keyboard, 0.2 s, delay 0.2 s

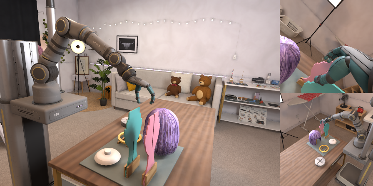R 33 209 675, 19 98 -7, 82 -20 -53, 53, tips 13 6 104, 18 72 105, 3 72 105. Base. Camera 522, 1 25 97, 100 -5 0

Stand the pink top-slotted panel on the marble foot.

> d2 f9 s28 q1 x1
